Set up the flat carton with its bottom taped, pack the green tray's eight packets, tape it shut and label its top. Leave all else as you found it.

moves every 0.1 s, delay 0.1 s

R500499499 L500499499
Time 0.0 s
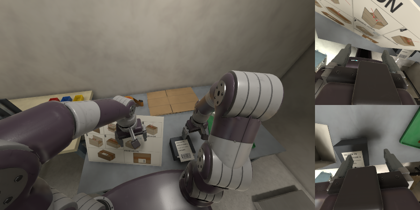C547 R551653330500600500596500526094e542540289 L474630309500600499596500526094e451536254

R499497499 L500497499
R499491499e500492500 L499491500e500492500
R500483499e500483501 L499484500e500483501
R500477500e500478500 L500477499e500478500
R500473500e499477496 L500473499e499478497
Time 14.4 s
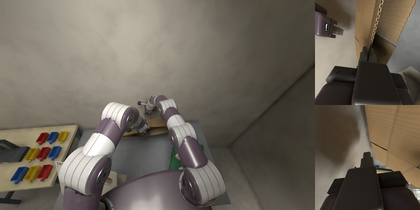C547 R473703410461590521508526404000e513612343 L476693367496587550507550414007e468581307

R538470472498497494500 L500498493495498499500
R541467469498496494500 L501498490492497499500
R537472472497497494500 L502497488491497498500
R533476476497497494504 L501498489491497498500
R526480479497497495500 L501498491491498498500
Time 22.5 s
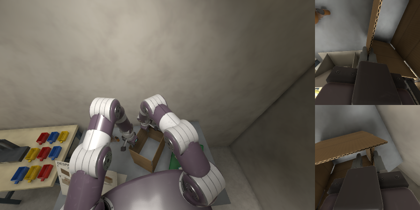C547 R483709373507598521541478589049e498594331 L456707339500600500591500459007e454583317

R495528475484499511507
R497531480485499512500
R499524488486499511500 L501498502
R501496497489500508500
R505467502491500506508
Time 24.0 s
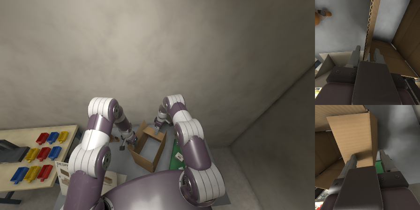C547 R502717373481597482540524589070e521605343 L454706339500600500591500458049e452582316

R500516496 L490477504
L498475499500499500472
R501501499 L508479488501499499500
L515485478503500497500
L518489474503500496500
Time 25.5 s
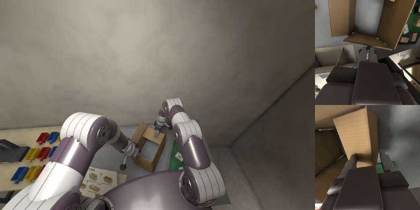C547 R501724372481597482540524589070e521611344 L469692314515598514591492459000e456569284

L508538485501500497500
R500500499 L503539495e504534513
L505525509
L509511523
L511502524
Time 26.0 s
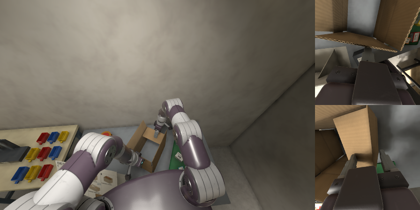C547 R501724372481597482540524589070e521611345 L474709311519597516591489459000e458586283

L510499521
L509502519
L509505520
L509510520
L508515518
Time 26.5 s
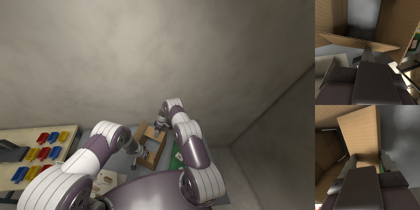C547 R502724372481597483540524589071e520611344 L479711322518597516591489459000e462588293

L506517515501500500500
R500498497 L505518512
R501485503499500500500 L504517509
R503468510499500500508 L502514506
R505451514 L501509502
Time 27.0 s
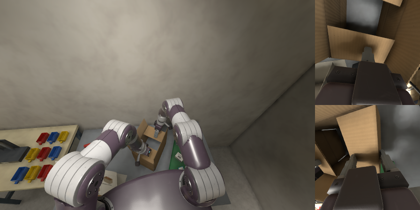C547 R502722373481597482540524588071e521609344 L482719329518597516591490459000e465597300

R504442509501500500514
R489458474506500498500
R473485434512500495500
R475509434510500495500
R485525459
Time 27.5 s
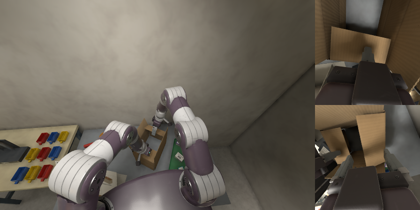C547 R497702364484598492541514590093e516585336 L483721330518597516591490459000e465599300

R492534479
R496535487e489528507 Le499502499
R498532492
R499529496
R500519498
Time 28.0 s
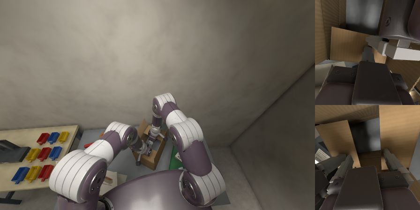C547 R492720351487599495541510591094e508596335 L483723330518597516591490459000e465600300

R500507498
hold
hold
L497482498
L492461501500500498500
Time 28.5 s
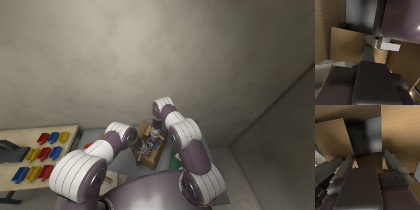C547 R493725351486599495541510591094e508601336 L483722330518597516591490459000e465600300

L474444510503499494500
L455437518504498491500
L444447523504498490500
L441465528504498490500
L438485533
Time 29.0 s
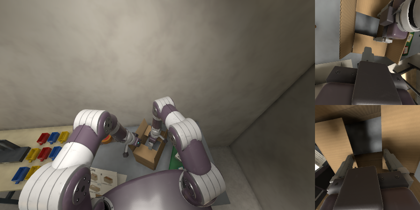C547 R493724351486599495541510591093e508601336 L467696339529593522590481460000e449577299

L440503533
L465527520
L493544503
L512536493
L520517489
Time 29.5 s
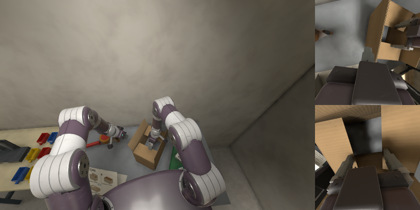C547 R493725351486599495541511591093e509601335 L447704350534591524589477461000e434589307

L526503487501499500500
L529497486
L528498486
L525503488
L523508489
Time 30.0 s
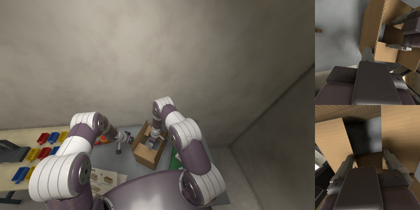C547 R493724351486599495541510591093e508601336 L458706345533591525590478461000e441589304

L521512490
L518517491
L515520492
R499501500500500500500 L511523493
R500498500 L507523495
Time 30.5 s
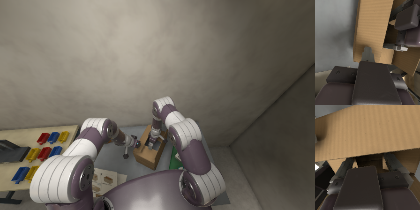C547 R493725351486599495541510591093e508601336 L468712341534591526589478461000e448595302

R501481499 L503519497
R504461498502500501500 L500513498
R510442495505500503500 L500507498
R516433490508500505500
R520443486509499506500 L500503497e501499516
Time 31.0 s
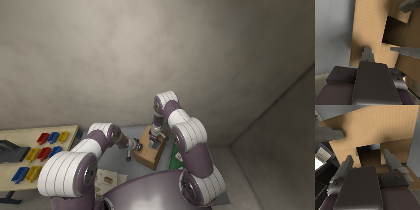C547 R495710350485599498541508591093e512587331 L471720340534591525589477461000e450601301

R525462481508499505500
R543484472505500503500
R556502465
R536524475
R507538492
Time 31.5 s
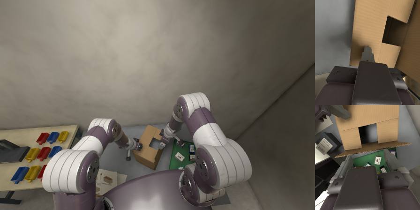C547 R513692338477597510540500592093e531572308 L471718340534590526589478461000e449599306

R490532502
R484517506
R478506508
R474501510
R475503510
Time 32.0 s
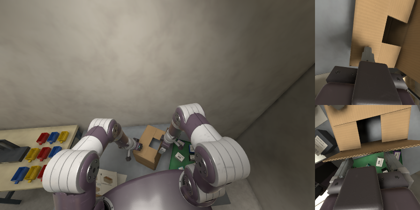C547 R510706338478597509540500592093e528584310 L471718340534591525589478461000e450599305

R478506510
R480510509
R481514508
R484516506
R487517505
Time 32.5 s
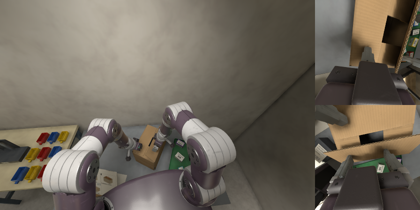C547 R499710343479597509540500592093e520589315 L470718341533591526590478461000e449599305

R491518503e493518506
R495518502
R497514501
R499511500
hold
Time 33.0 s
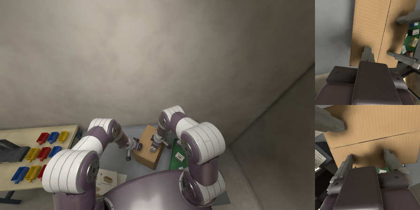C547 R495718345478597510540500592093e517597318 L470718341533591526590478461000e450599306

hold
R499509500
hold
R500507500 L500501498
R501497499 L498491499
R504484498 L495479500
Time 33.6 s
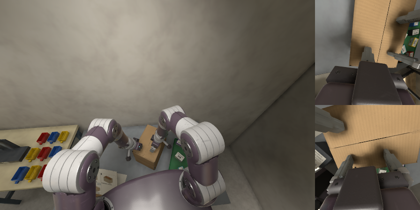C547 R495718345478597510540500592093e516597319 L470718341533591526589478461000e449599306

R510470496 L490468502
R514461493 L487461504
R514456493 L487456504
R512458494 L488457503
R507474496 L493473501
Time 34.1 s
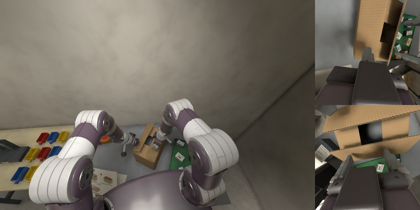C547 R500702343478597510540500592093e521581314 L465701342534591525589478461000e446583303

R503491498 L497491500
R501499500
hold
hold
hold
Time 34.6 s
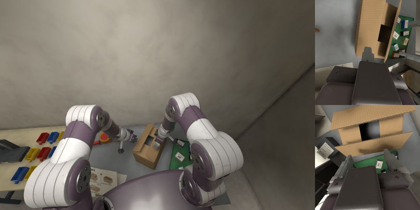C547 R502696342478597510540500592093e523575312 L464694342534591525589477461000e445577302

hold
R501499499
hold
hold
hold
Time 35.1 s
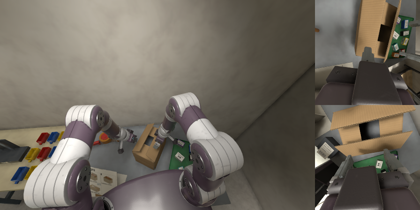C547 R502696342478597510540500592093e523575313 L464694343534591525589477461000e445577302

L500499499
R515499503501503501494 L487495491499499501500
R542499513501508503500 L464489478497497502500
R561498520502512503488 L449484467495495503500
R568498521502512502500e543502509 L444483464494494504500e482487490
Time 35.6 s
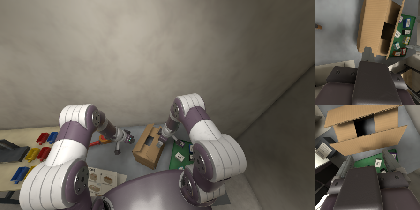C547 R511696345476596511545501589087e529576312 L457692339532592524590478463000e441574299

R569499521501510500494 L443484463493494505500
R569499521500508499500 L441484463493494506500
R568500521500507497493 L441484463492493507500
R569499520499505495500 L442484463492493508500
R570499520497502494494 L442484462491493509500
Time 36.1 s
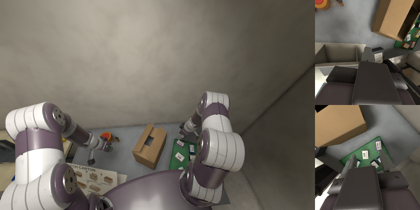C547 R547696356477596517560500580068e552578319 L425684320521596517596483477000e423563289

R570499519496500493500 L442484462491493509500
R570500519495499492494 L442484462491494510500
R570499519494498491500 L441484462490494511500
R570499519493497490500 L453487470492496509500
R571499518493496488500 L477494483495498505500
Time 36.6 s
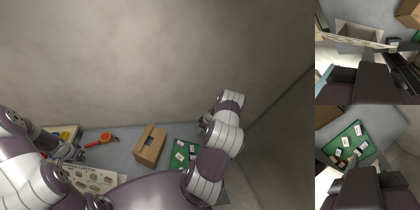C547 R588696368489599507559501581056e574586327 L391674300503600503600497491000e411553276

R556499514494497490500 L494499494
R528499507497499494500
hold
hold
hold
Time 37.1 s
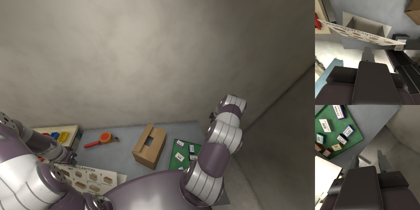C547 R607696372499600500557501582056e578593329 L388673298500600500600500492000e410553276

hold
hold
R499500501 L501500500
hold
hold
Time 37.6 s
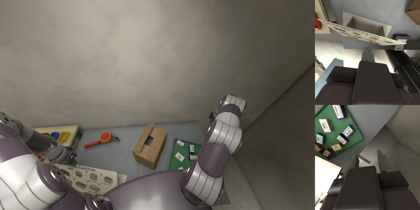C547 R607696373500600500557500582056e578593329 L388674298500600500600500492000e411553276

hold
B500501501
B499506508
B496516521
B494528535
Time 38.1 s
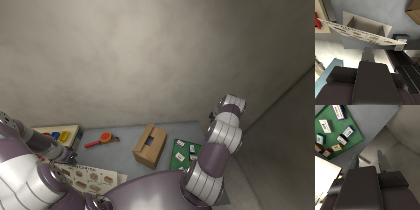C547 R606696373500600500557500582056e577593329 L388673298500600499600500492000e410553276

B491538549
B489546560
B487552567
B486555571
B485556572
